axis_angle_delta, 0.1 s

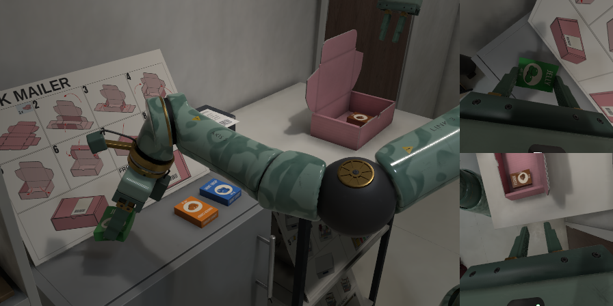R 541 -350 206, 0 37 -93, 100 1 0, 29. L 573 601 83, 38 29 -88, 60 -80 0, 66. Base. Camera 33 927 542, 58 -65 -49, -75 -66 -1

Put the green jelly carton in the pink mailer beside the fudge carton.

right position: 0.0 0.0 0.0
left position: -0.9 -5.9 0.5; rotation: -0.09 0.12 -0.99 3.5; gripper: 6.5
base: 0.0 0.0 0.0
